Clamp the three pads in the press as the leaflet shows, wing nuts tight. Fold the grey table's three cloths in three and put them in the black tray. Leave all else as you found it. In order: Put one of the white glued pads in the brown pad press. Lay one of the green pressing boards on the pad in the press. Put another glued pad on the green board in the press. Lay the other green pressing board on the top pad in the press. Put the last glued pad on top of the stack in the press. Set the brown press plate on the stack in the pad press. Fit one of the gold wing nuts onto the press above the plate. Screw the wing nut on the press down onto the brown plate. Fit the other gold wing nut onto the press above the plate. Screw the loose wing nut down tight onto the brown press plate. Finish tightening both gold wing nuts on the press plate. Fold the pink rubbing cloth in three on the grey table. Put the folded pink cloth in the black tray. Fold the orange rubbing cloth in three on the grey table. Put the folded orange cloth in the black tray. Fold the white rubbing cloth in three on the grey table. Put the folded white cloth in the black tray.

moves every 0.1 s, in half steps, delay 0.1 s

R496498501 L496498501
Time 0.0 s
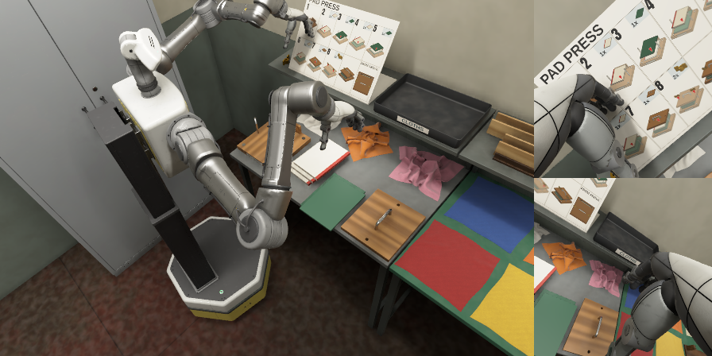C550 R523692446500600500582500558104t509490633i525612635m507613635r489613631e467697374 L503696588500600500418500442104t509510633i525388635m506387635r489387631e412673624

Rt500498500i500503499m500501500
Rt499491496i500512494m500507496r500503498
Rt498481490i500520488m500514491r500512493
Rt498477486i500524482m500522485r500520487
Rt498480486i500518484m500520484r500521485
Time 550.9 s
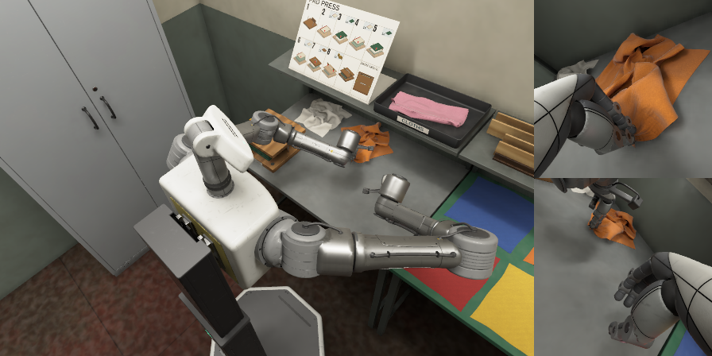C550 R570789456501600500527500596031t515527634i526574635m507574635r489544571e587705352 L551811531500600500481500402000t517457635i525447635m508447635r489453560e459733508

L465496466498504502500t503477491e473504514
L467494470t503477491e478502512
L470494473500502500500t503477491e482502509
L481496483t503477491
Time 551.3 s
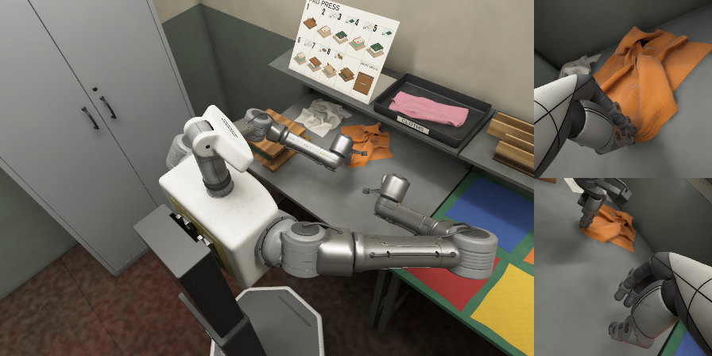C550 R570789456501600500527500596031t515527634i526574635m507574635r489544571e587705352 L543810524500600500478500402000t517457635i525447635m508447635r489453560e452734513

Lt503477491
Lt503477491
Lt503477491
Lt503477491
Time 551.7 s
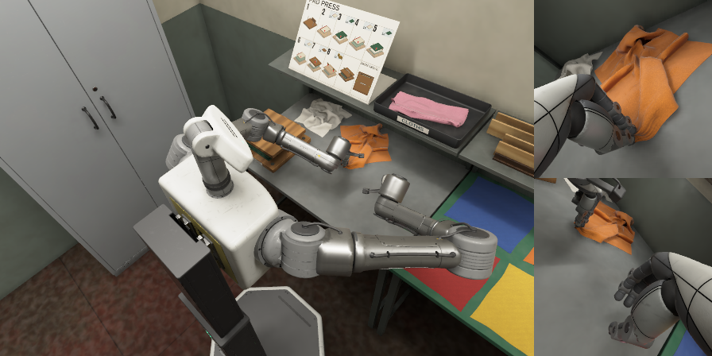C550 R570789456501600500527500596031t515527634i526574635m507574635r489544571e587705352 L542810522500600500478500402000t517457635i525447635m508447635r489453560e451734513

R497500504500498500500 L491498492t503477491
R496504510500492500500 L477498482500502500500t503477491
R497506518500486500500 L462498471500504500500t503477491
R496508522500484500500 L453500466500506500500t503477491
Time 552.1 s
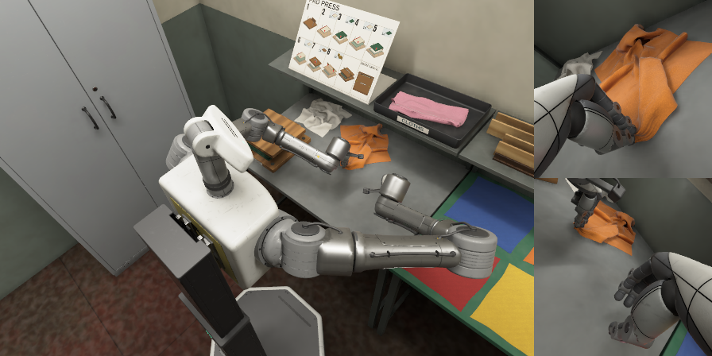C550 R570790457500600500524500597031t515527634i526574635m507574635r489544571e587705354 L539809520500600500477500403000t517457635i525447635m508447635r489453560e448735514

R498510526500482498500 L450500459t503477491e467506513
R498512526500480498500 L446500456500504502500t503477491e470504511
R499512528500480500500 L445500454498506502500t503477491e468506509
R499512528500480500500 L445500454498506502500t503477491e466508508
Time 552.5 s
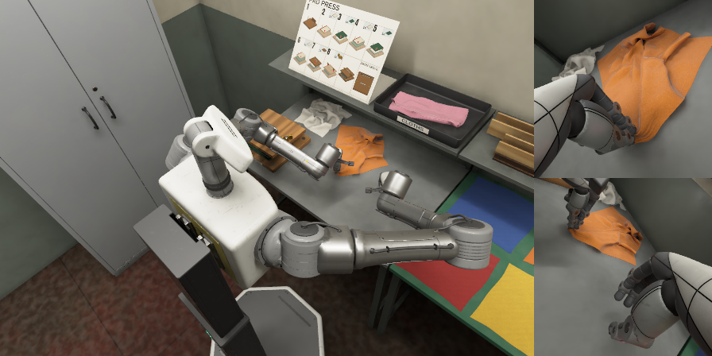C550 R570793463501600500510500599031t515527634i526574635m507574635r489544571e587704361 L529810511500600500474500404000t517456635i525447635m508447635r489453560e440736517

R497512528500480500500 L445500454500506500500t503477491e468510507
R498512526500482500500 L443500454500506502500t503477491e469512505
R498508524500482500500 L445498454500506502500t503477491e471510503
R498508522500484500500 L448500457t503477491e473510502
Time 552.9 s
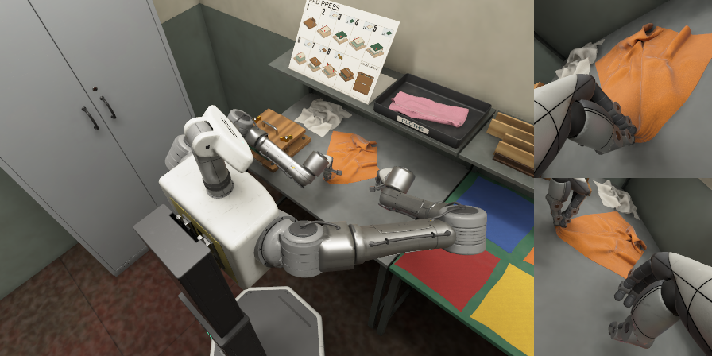C550 R570796469501600500497500600031t515527634i526574635m507574635r489544571e586701369 L518809502500600500469500405000t517456635i525447635m508447635r489453560e433738518

R497508520500486500500 L454500460498504500500t503477491e476508500
R499508518500486500500 L457500464500504500500t503477491e478508500
R497506516502488500500 L461500467500504502500t503477491
R500504514502490500500 L467500470500504502500t503477491
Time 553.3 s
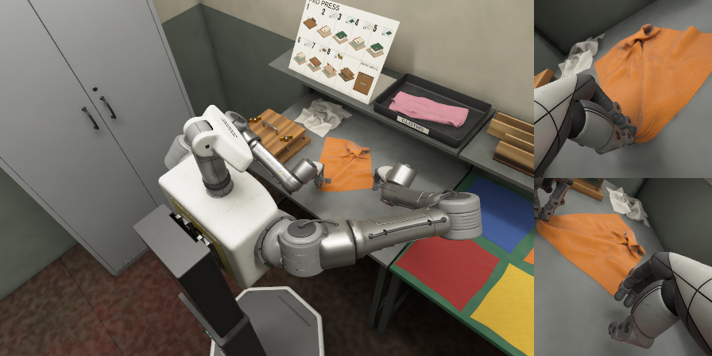C550 R570798472500600500487500599031t515527634i526574635m507574635r489544571e585699375 L510810495500600500467500406000t517456635i525447635m508447635r489453560e428740518

R498504512500490500500 L472500475t503477491
R498502510500492498500 L477500480500502500500t503477491
R497502506500494498500 L482498487t502478491i498509496
L491498492t502479491
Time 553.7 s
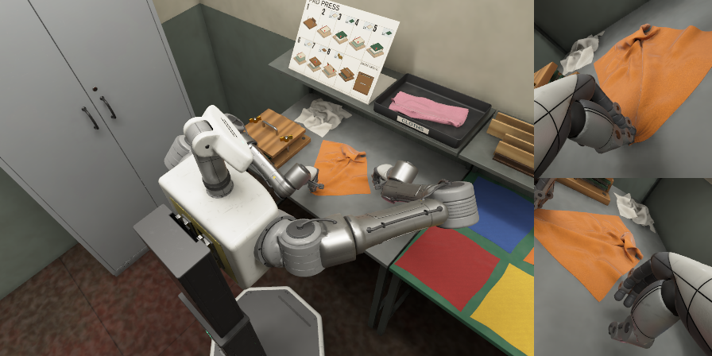C550 R570799476501600500479500598031t515527634i526574635m507574635r489544571e584696381 L503810489500600500465500406000t518455635i525449635m509446636r489453560e425742518

R500498500500500500500 Lt502479491
Lt502478491m497512494
Lt502479492
R491502503500498500500 Lt502479492
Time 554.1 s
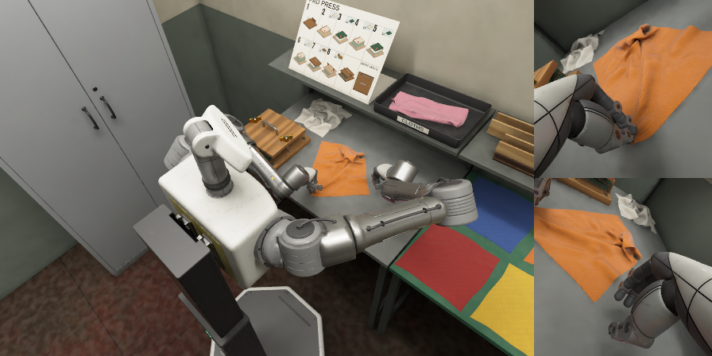C550 R570799476501600500479500598031t515527634i526574635m507574635r489544571e584696381 L503810489500600500465500406000t518454635i527448635m509446636r489453560e425742518

R484508511500496500500 L500500500t502478491
R476512522500494500500 L502500498t502478491
R471516528500494500500 L502500498t502478491
R468516531500492500500 L500500498t502478491
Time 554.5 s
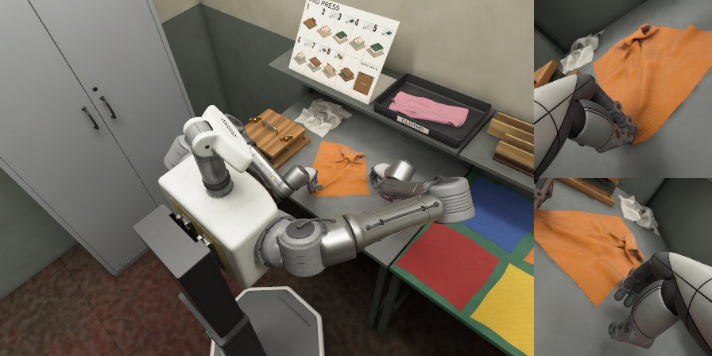C550 R567801479500600500476500597031t515527634i526574635m507574635r489544571e582698386 L503810489500600500465500406000t518454635i527448635m509446636r489453560e425742517

R466518531500492500500 L500500498t502478491
R471516530500492498500 L500500498t502478491
R476518524500494498500 L500500498t502478491
R481520517500494500500 L500500498t502478491
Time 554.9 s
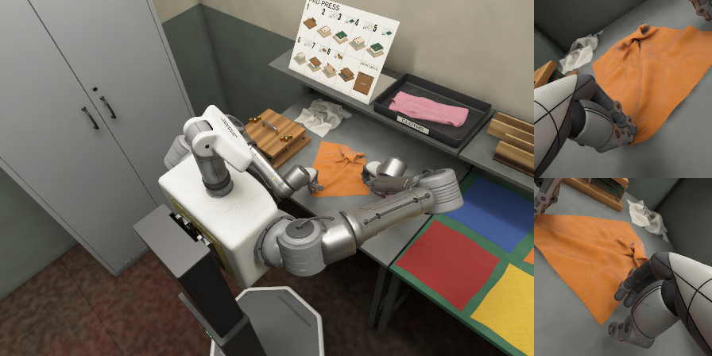C550 R561805486501600500470500596031t515527634i526574635m507574635r489544571e578700395 L504810489500600500465500406000t518454635i527448635m509446636r489453560e425742517

R486522512 L502500498t502478491
R488520508502496500500 L502500498t502478491
R493518503 L500500498t502478491
R496512499 Lt502478491
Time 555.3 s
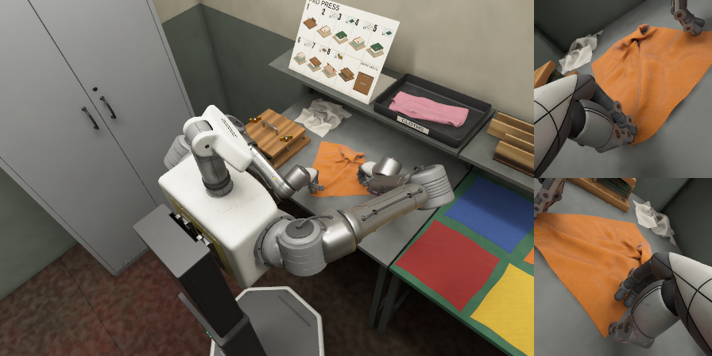C550 R558810488500600500467500595031t515527634i526574635m507574635r489544571e576703399 L504811489500600500465500406000t518454635i527448635m509446636r489453560e426743517

Lt502478491
Lt502478491
Lt502478491
Lt502478491
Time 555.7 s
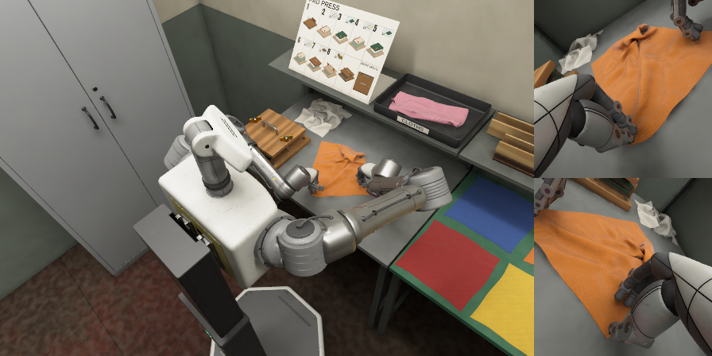C550 R558811489500600500467500595031t515527634i526574635m507574635r489544571e576704398 L504811489500600500465500406000t518454635i527448635m509446636r489453560e426743517

L500498498t502478491
Lt502478491
R497498495 L501498496t502478491
Lt502478491
Lt502478491
Lt502478491
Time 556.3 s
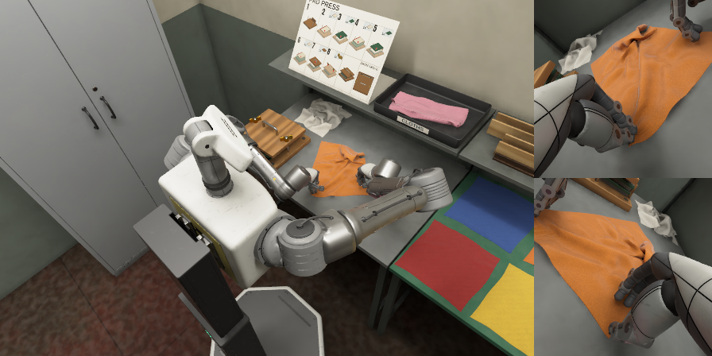C550 R558811488500600500467500595031t515527634i526574635m507574635r489544571e576704398 L504811489500600500465500406000t518454635i527448635m509446636r489453560e426743517

R498498498 Lt502478491
Lt502478491
R498502498 Lt502478491
R499508496 Lt502478491
R499510496 Lt502478491
R498506498 Lt502478491
R498504498 Lt502478491
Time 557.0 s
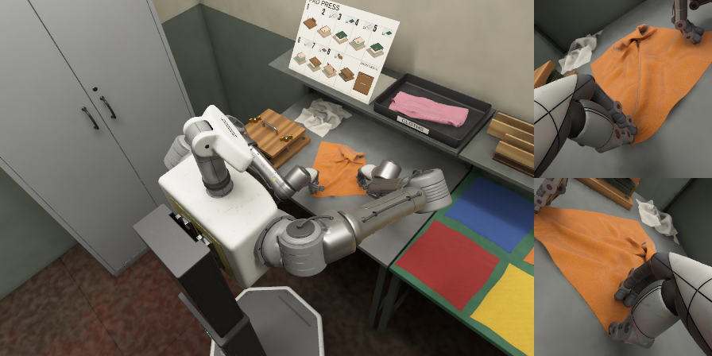C550 R558813488500600500467500595031t515527634i526574635m507574635r489544571e576706398 L504811489500600500465500406000t518454635i527448635m509446636r489453560e426743517

R498502498 Lt502478491
Lt502478491
R498500498 Lt502478491
Rm500501500 Lt502478491
Lt502478491
Rt500501500i500498500m500499500 Lt502478491
Rt501504500i500495500m500496500 Lt502478491
R498502498 Lt502478491
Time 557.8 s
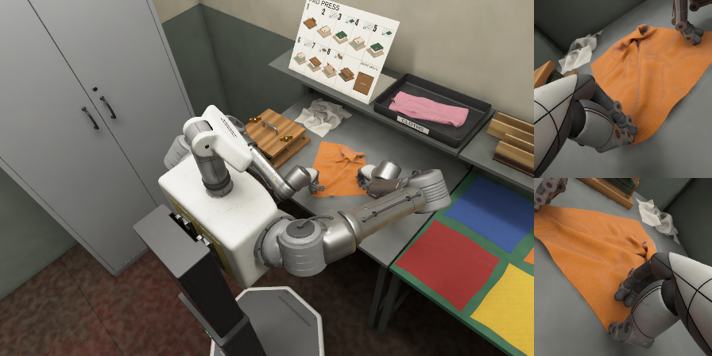C550 R558813488500600500467500595028t515528634i526572635m507573635r489544571e575706398 L504811489500600500465500406000t518454635i527448635m509446636r489453560e426743517

Rt501504500i500495500m500496500 Lt502478491
Rt501503500i500495500m500496500 Lt502478491
Rt500503500i500495500m500496500 Lt502478491
Rt500503500i500495500m500496500 Lt502478491
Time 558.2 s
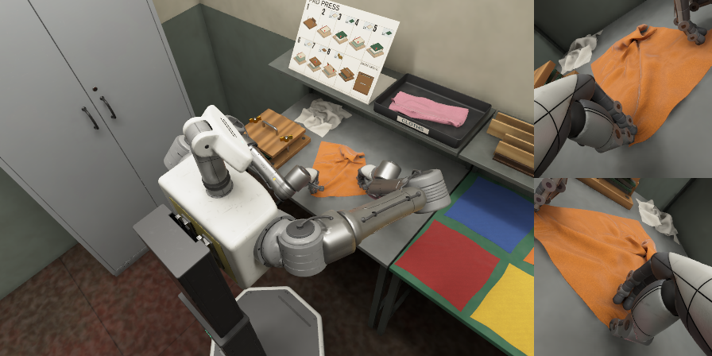C550 R558813488500600500467500595018t516532634i526566635m507567635r489544571e575706398 L504811489500600500465500406000t518454635i527448635m509446636r489453560e426743517

Rt500503500i500495500m500496500 Lt502478491
Rt501503500i500495500m500496500 Lt502478491
Rt501503500i500495500m500496500 Lt502478491
Rt501504500i500494500m500496500 Lt502478491
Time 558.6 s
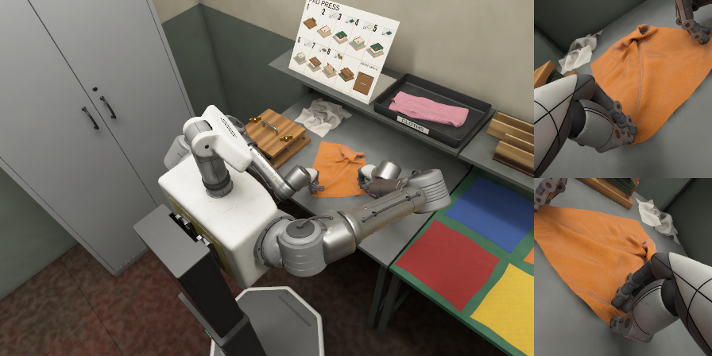C550 R558813488500600501467500595009t516536634i526560636m507562635r489544571e575706398 L504811489500600500465500406000t518454635i527448635m509446636r489453560e426743517

Ri500494500m500496501 Lt502478491
Rt501504500i500494499m500496500 Lt502478491
Rt501504500i500495499m500495500 Lt502478491
Rm500495500 Lt502478491
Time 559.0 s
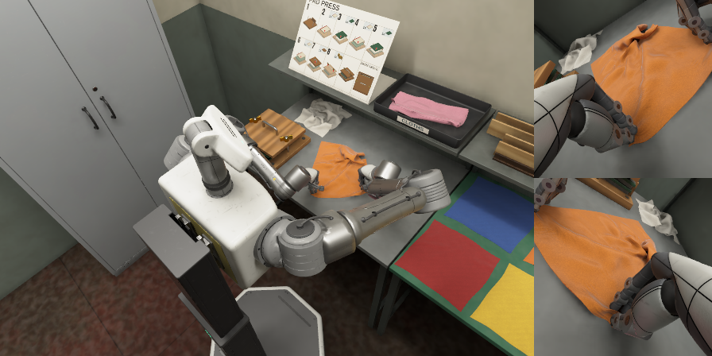C550 R558813488500600501467500595001t517539634i526554635m507558635r489544571e575706398 L504811489500600500465500406000t518454635i527448635m509446636r489453560e426743517

Rt501505500i499497499m500495500 Lt502478491
Rt500501500m500494500 Lt502478491
Rt501509497i498495498m499496497r500500499 Lt502478491
Rt502518494i497491497m499493496r500500497 Lt502478491
Rt503524491i496489496m499490494 Lt502478491
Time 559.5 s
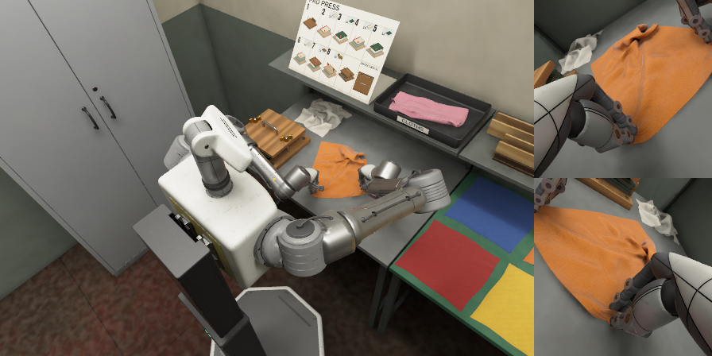C550 R558813488501600500467500595000t517539635i526553635m507554636r489544571e575706398 L504811489500600500465500406000t518454635i527448635m509446636r489453560e426743517

Rt503523492m499490495r500500497 Lt502478491
Rt502523492r500500497 Lt502478491
Rt503523492r500500497 Lt502478491
Rt503523492i497490496r500500497 Lt502478491
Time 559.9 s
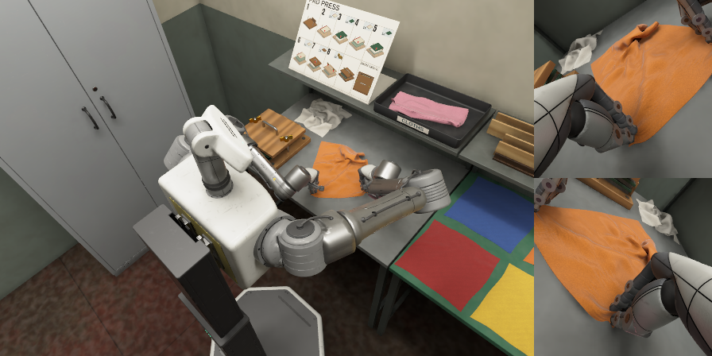C550 R558813488500600500467500595000t517539635i525552635m506553635r489544567e575706398 L504811489500600500465500406000t518454635i527448635m509446636r489453560e426743517

Rt503523492r500501497 Lt502478491
Rt503523492r500501497 Lt502478491
Rt503523491r500501497 Lt502478491
Rt503523491m499490495 Lt502478491
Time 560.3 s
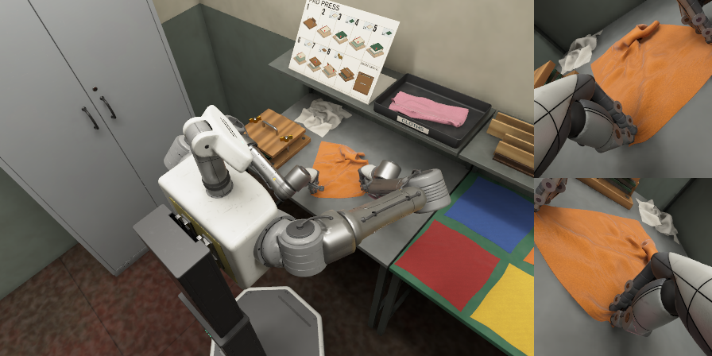C550 R558813488500600500467500595000t517540635i526552635m506553635r489545563e575706398 L504811488500600500465500406000t518454635i527448635m509446636r489453560e426743517

Rt503523491r500501498 Lt502478491
Rt503523491 Lt502478491
Rt503523491r500501499 Lt502478491
Rt503523491 Lt502478491
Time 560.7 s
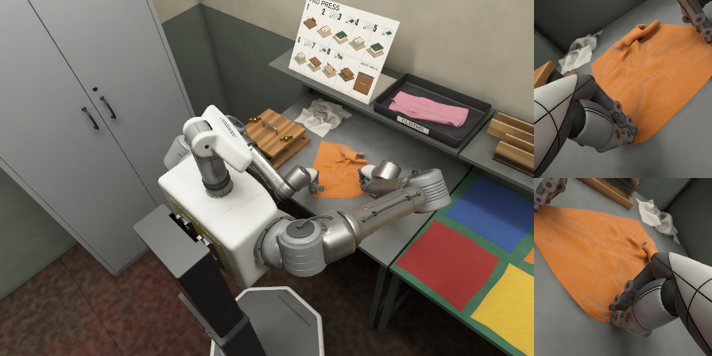C550 R558813488500600500467500595000t517540635i526552635m504552635r489546560e575706398 L504811488500600500465500406000t518454635i527448635m509446636r489453560e426743517

Rt503523492 Lt502478491
Rt503523492 Lt502478491
Rt503523491 Lt502478491
Rt503523491 Lt502478491
Rt503523491 Lt502478491
Rt503523491 Lt502478491
Rt503523491 Lt502478491
R498500498t503523491 Lt502478491
R499484494500502500500t503523491 L500492498500502500500t502478491e505490505
R499466492500504500500t503523491 L500484498500504500500t502478491e507486507
R498452488500508500500t503523491 L500470498500504500500t502478491e504480511
R499448482500510500500t503523491 L500456498500504500500t502478491e504476513
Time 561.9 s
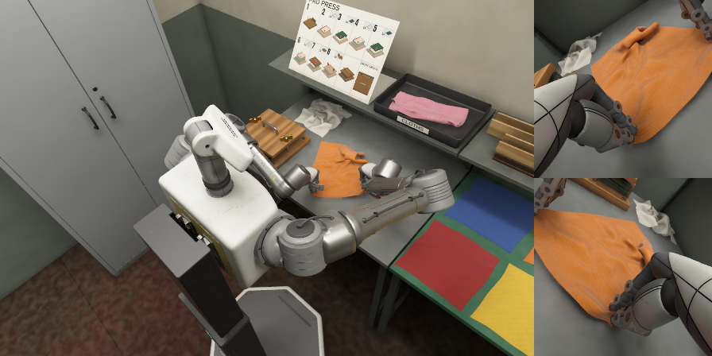C550 R559808487501600500470500595000t517540635i526552635m504551635r489546560e578703395 L504808489500600500463500407000t518454635i527448635m509446637r489453560e426741518

R500440478500514500500t503523491 L502442498500506500500t502478491e503470517
R500436474500516500500t503523491 L502436500500510500500t502478491i495510496m496513493e503466519
R501432470500518500500t503523491 L504432501500512500500t502480492m498508496e505460519
R500432465500520500500t503523491 L506430499500512500500t502481492m499507496e507458519
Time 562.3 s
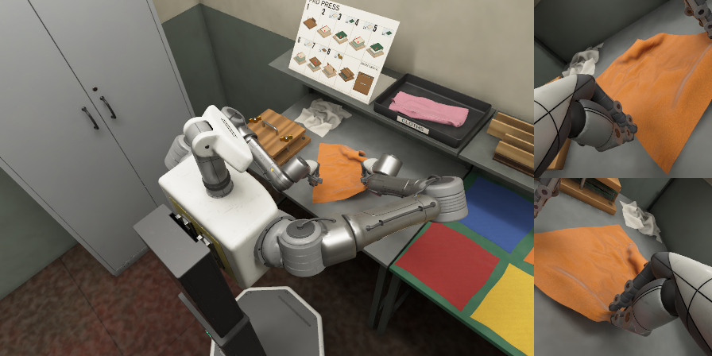C550 R559795482501600500481500598000t517540635i526552635m504551635r489546560e583699384 L505795489500600500457500410000t518451634i527445636m506453633r489453560e427734522

R500432462500522500500t503523491 L508430499500514500500t502481492e507456517
R501434460500522500500t503523491 L511432498500516502500t500502500i499500499m500492502r500502503e507456517
R501432460500522502500t503523491 L511432498500516502500r500502506e507452517
R499434457500522502500t503523491 L511432498500516500500r500502508e508452515
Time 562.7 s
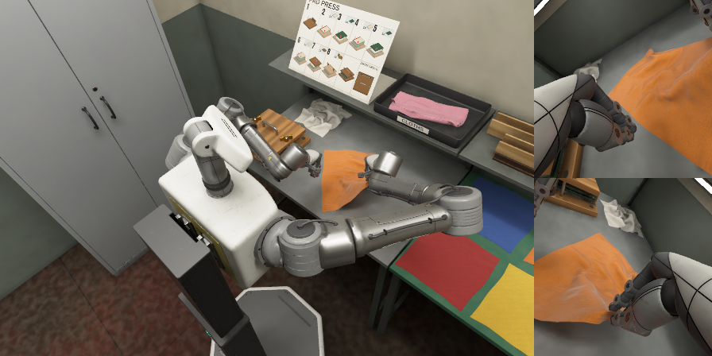C550 R560781474501600501497499600000t517540635i526552635m504551635r489546560e586694372 L507781488499600500448499415000t518453634i526445636m507452633r489455563e428724526

R499434457500522500500t503523491 L511434498500516500500t500499500m500494502r500501506e506452515
R497434459498522500500t503523491 L513434496500516500500t500499500
R496434461498522500500t503523491 L513432496500516500500t500500499m500494503r500501502
R496432461500522500500t503523491e501452468 L512432498500516500500t500501500i500499500
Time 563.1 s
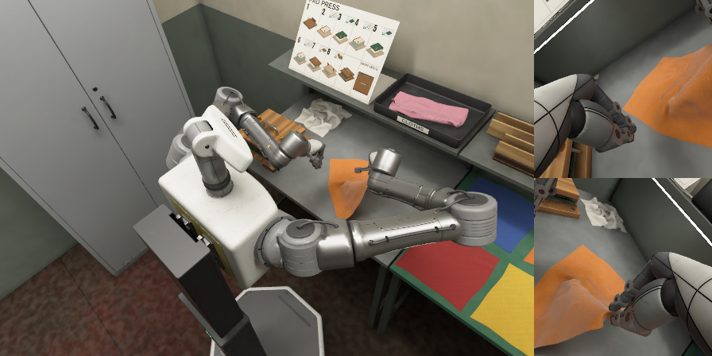C550 R560769467501600501512499599000t517540635i526552635m504551635r489546560e588689364 L510769488500600500439500421000t518453634i526445636m506450632r489456569e429717528

R496432463500520500500t503523491e499454471 L513430496500516500500r500500501
R494430464498520500500t503523491e498454473 L513430496500514500500t500498499i501500500m500496502r500500499
R494430464498520500500t503523491e496454475 L513430496498514500500t501497499i501499500
R493430466498520500500t503523491e496452473 L513430496498514500500i501498500r500500499
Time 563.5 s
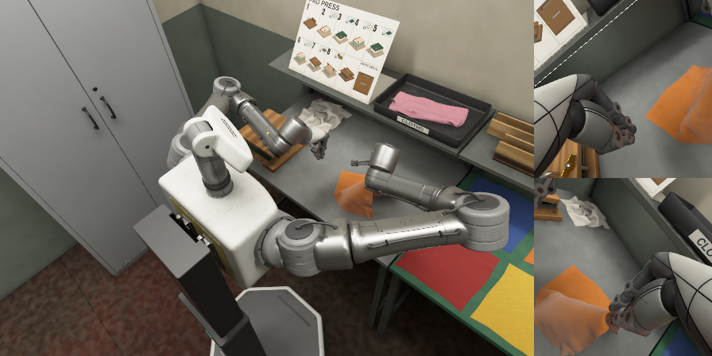C550 R559753458501600501528499596000t517540635i526552635m504551635r489546560e588678355 L513754488499600500430499429000t518455634i526447635m506446635r489457569e430705530

R493432466498518502500t502523492e491454478 L513430494500514500500m500501500
R493434468498518500500t502523492e491452480 L511432494500514500500t501498499r500499499
R493436470500516500500t502523491 L511438494500512500500
R490442474500516500500t503523491 L509442493500512500500
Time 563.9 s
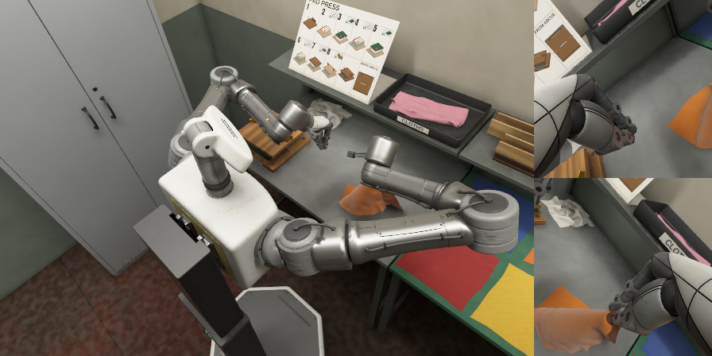C550 R558740452501600501541499591000t517541635i527552635m504551635r489546560e586668349 L516740487499600500423499436000t517456634i526447635m506447635r489456568e431695531

R492448476498514500500t503523491 L509448495500510500500
R493454479498512500500t503522491 L509452495500510498500t501497498m500501499r500500499
R495458483498510500500t502522491e493484495 L507460497500508498500e500470500
R494464485498510500500t503522491e493474495 L507464497500506500500r500500499
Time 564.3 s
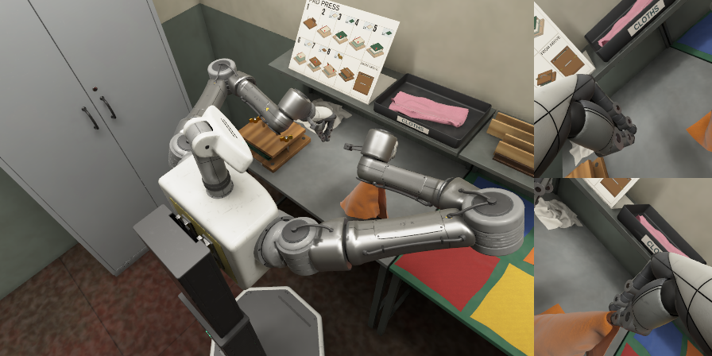C550 R557730447501600501549499587000t517541635i526552635m504551635r489546560e584663346 L518730486500600500419500441000t517456634i526447635m506447634r489456567e431688531

R494470487500508500500t503523491e490472498 L505470497500504500500i501497500r500500499
R496476489500506500500t503523491 L503476496500504500500r500500498
R495486493t503523491 L501486496
Rt503523491
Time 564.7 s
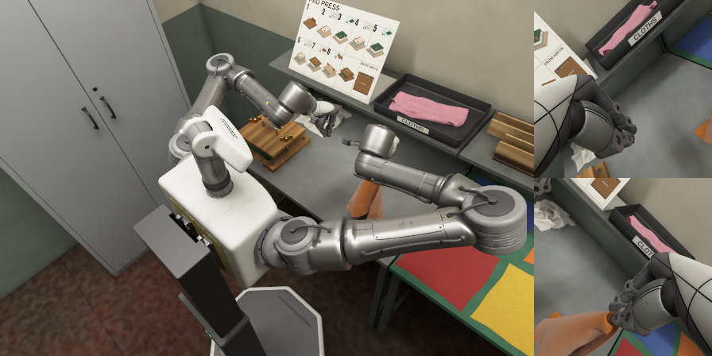C550 R557726445501600501553499585000t517541635i526552635m505551634r489546560e583658344 L519726485499600500417499444000t517456633i526447635m506447634r489456566e432684531

Rt503523491 L498498500
Rt503523491
Rt503523491 Li501496500
Rt503523491
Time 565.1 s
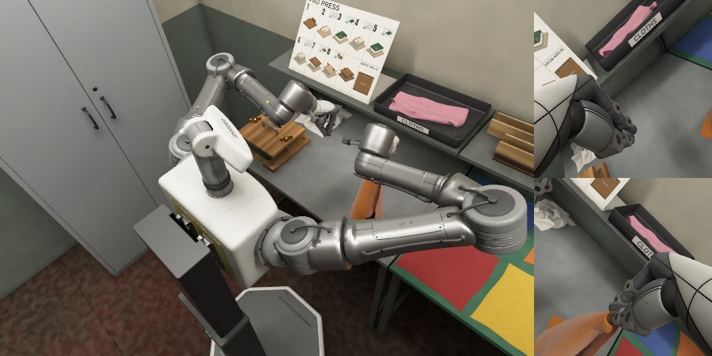C550 R557726445501600500553499585000t517541635i526552635m505551634r489546560e583658344 L519726485499600500417499444000t517456633i526447635m506447634r489456565e432684531

Rt503523491 L496498499t501497499
R496498501t503523491 L494498499
Rt503523491
Rt503523491
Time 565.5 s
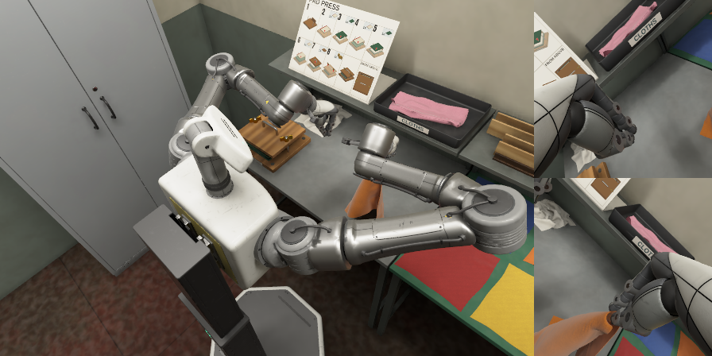C550 R556725446501600500553499585000t517541635i526552635m505551634r489546560e583658345 L519725485499600500417499444000t517456633i526447635m506447634r489456565e432684531

Rt503523491 L498500500
R498498498t503523491
Rt503523491 Lt500498499
Rt503523491
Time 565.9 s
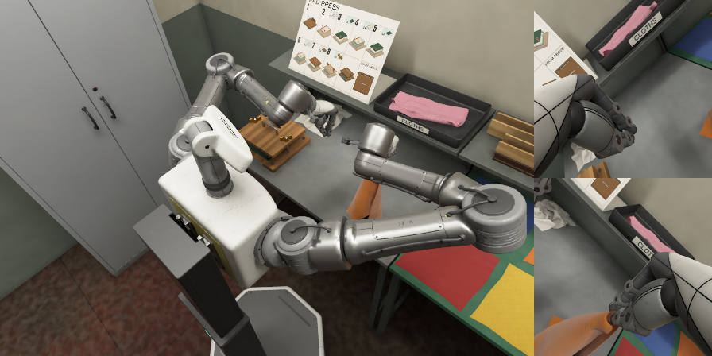C550 R556725445501600500553499585000t517541635i526552635m505551634r489546560e583658344 L519726485499600500417499444000t517456633i526447635m506447634r489456565e432684531

Rt503523491
Rt503523491
Rt503523491
Rt503523491
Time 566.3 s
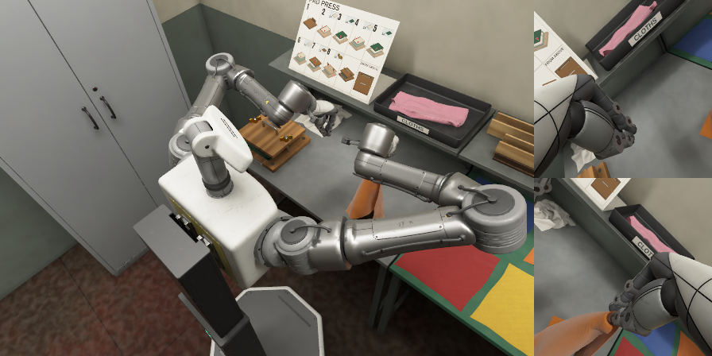C550 R556725445501600500553499585000t517541635i526552635m505551634r489546560e583658344 L519726485499600500417499444000t517457633i526447635m506447634r489456565e432684531

Rt503523491
Rt503523491
Rt503523491
Rt503523491
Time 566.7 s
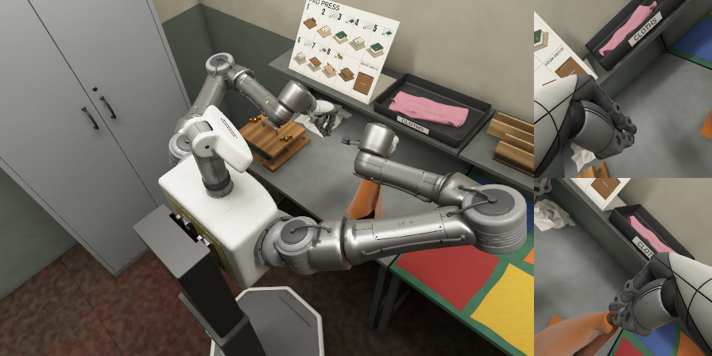C550 R556725445501600500553499585000t517541635i526552635m505551634r489546560e583658344 L519726485499600500417499444000t517457633i526447635m506447634r489456565e432684531

Rt503523491
Rt503523491
Rt503523491
Rt503523491
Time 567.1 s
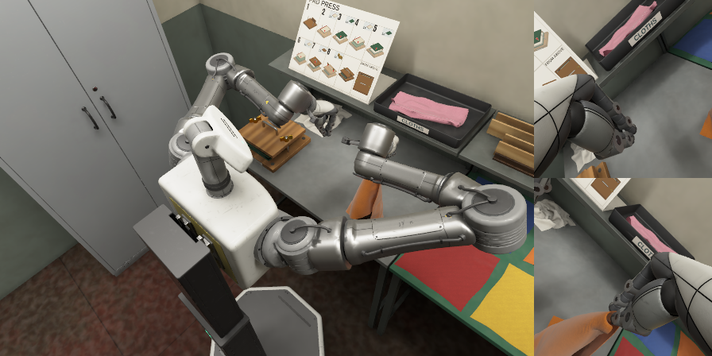C550 R556725445501600500553499585000t517541635i526552635m505551634r489546560e583658344 L519726485499600500417499444000t517457633i526447635m506447634r489456565e432684531

Rt503523491
Rt503523491
Rt503523491
Rt503523491
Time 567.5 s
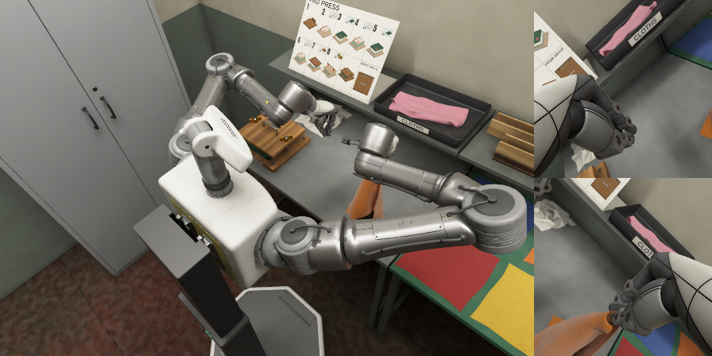C550 R556725445501600500553499585000t517541635i526552635m505551634r489546560e583658344 L519726485499600500417499444000t517457633i526447635m506447634r489456565e432684531

Rt503523491
Rt503523491
Rt503523491
Rt503523491
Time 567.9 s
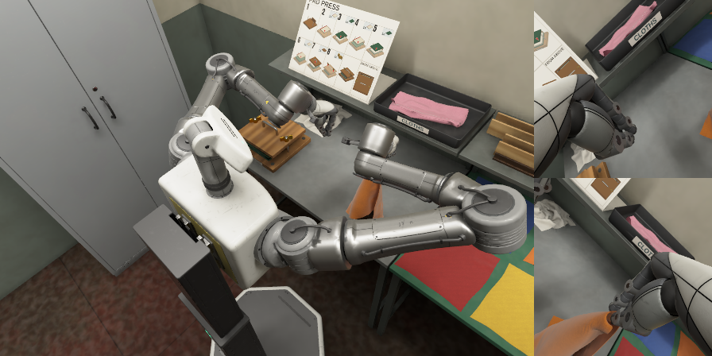C550 R556725445501600500553499585000t517541635i526552635m505551634r489546560e583658344 L519726485499600500417499444000t517457633i526447635m506447634r489456565e432684531

Rt503523491
Rt503523491
Rt503523492
Rt503523492
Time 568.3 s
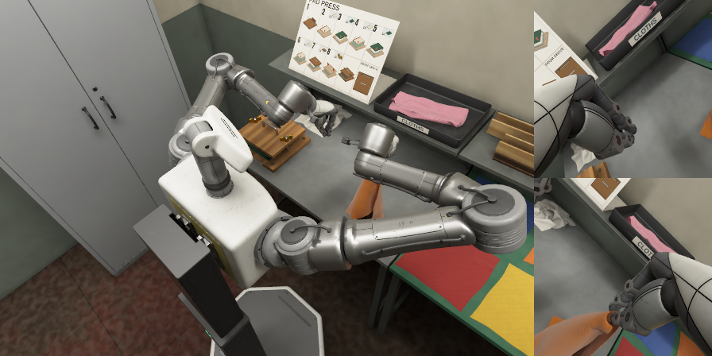C550 R556725445501600500553499585000t517540635i526552635m505551634r489546560e583658344 L519726485499600500417499444000t517457633i526447635m506447634r489456565e432684531

Rt503523491
Rt503523491
Rt503523491
Rt503522491
Rt503522491
Rt503523491
Rt503523491 Lt501497499
Rt503523491
Rt503523491
Rt503523491
Rt503523491
Rt503523491
Rt503523491
Rt503523491
Rt503523491
Rt503523491
Rt503523491
Rt503523491
Rt503523491
Rt503523491
Rt503523491
Rt503523491
Rt503523491
Rt503523491
Rt503523491
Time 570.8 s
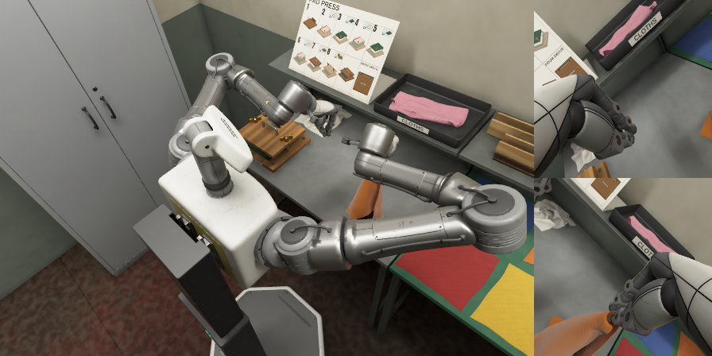C550 R556725445501600500553499585000t517541635i526552635m505551634r489546560e583658344 L519726485499600500417499444000t517457633i526447635m506447634r489456565e432684531

Rt503523491
Rt503523491
Rt503523491
Rt503523491 Li501497500
R501500496500498500500t503523491 L500508498500506500500t500499499i502494501m500498500
R506502491500494500500t503523491 L505524495500514500500t499508501i502489502m501490502r500500503
R508506487500492500500t503523491 L510540491500520500500t497517501i502479502m501484502r500501505
R511508484500490500500t503523491 L514552490498526500500t497518501i502479501m500483501r500501505
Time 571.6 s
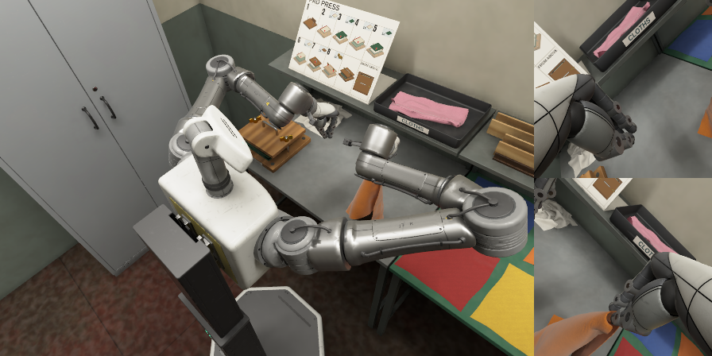C550 R558726444501600500550499587000t517541635i526552635m505551634r489546560e583659342 L520730485499600500413499451009t516464634i527438638m507438636r489456568e431688531

R513508482500488500500t503523491 L516562490498530498500i500485499m500488500
R515508480500486500500t503523491 L518568491500534498500t499504499i499494498
R516510478500484500500t503523491 L518572489500536498500m500497500r500500501
R518512477500484500500t503523491 L518572489500536498500t500499500i499500499
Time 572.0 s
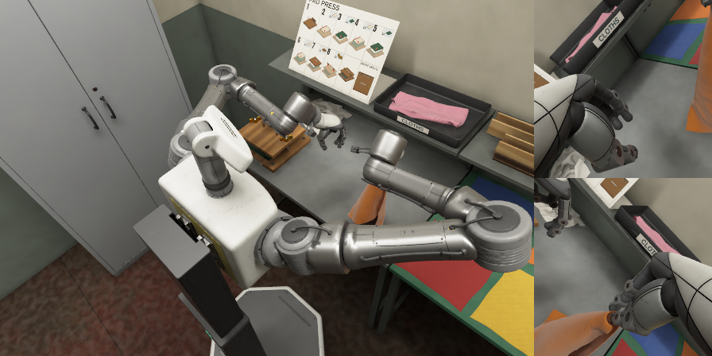C550 R561729440501600500541500591000t517541635i527552635m505551634r489546560e582661334 L524744483499600500404499472033t515475633i527424636m507426636r489457571e430698531

R518512477500482502500t503523491 L518574489498536498500i499500500e492542497
R518514475500482502500t503523491 L518572489498536498500i499501500
R518514477500482500500t503523492 L520572489498536500500
R516514478500484500500t503523492 L520572489500536498500
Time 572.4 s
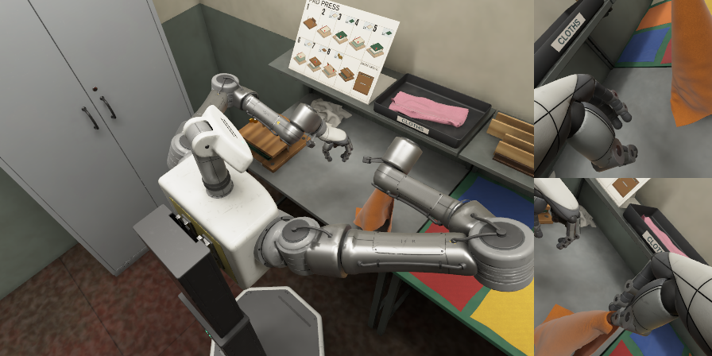C550 R565732436500600500528500596000t517541635i527552635m505551634r489546560e580662326 L529759480499600500400499498032t515474634i526425636m507426636r489457572e430706530

R516512478500484500500t503523491 L523572486498534498500t500499501i500501500
R514512480500484500500t503523491 L523574482498534498500
R511512482500486500500t503522491 L528574478500536498500t500499500
R511512484500488500500t503522491 L528574476500536498500
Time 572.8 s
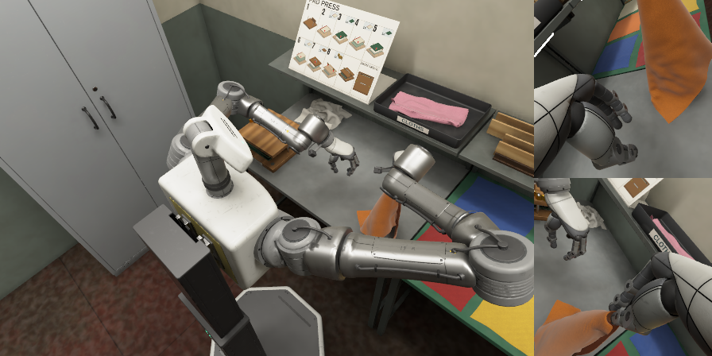C550 R569735432500600500518500598000t517541635i527553635m505551634r489546560e579663321 L534775477499600500403499523031t515473635i526426636m507426636r489457572e434713528

R511512484500488500500t503522491 L528572476498534498500
R509510485500488500500t503523491 L528568476498532500500
R506510487500490500500t503523492 L526564478500532500500e552504480
R506508487500490500500t503523492 L523556482500528498500e552498480
